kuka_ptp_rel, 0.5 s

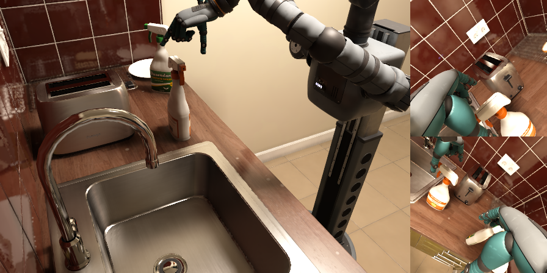R joints 11 118 39 91 -64 99 -162, 321 -344 355, 0 0 -100, 100 0 0, 96, tips 15 -12 123, 21 106 124, 4 106 125, -13 107 122, -28 104 102. L joints 122 -10 -81 49 79 -72 49, 527 -172 306, 21 -16 -96, -92 30 -25, 71, tips 15 12 123, 16 -104 124, 6 -44 74, -10 -40 66, -21 -39 59. Torso joints 697. Camera 866 667 653, -35 -73 -59, -90 44 0

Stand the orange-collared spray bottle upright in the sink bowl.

R: PTP_REL {A1 0.01, A2 0.01, A3 0.01, A4 -0.07, A5 0.01, A6 0.04, A7 -0.05}
L: PTP_REL {A1 0.01, A2 1.86, A3 -1.86, A4 1.77, A5 0.65, A6 0.95, A7 16.54}
L: GRIP(71.0)
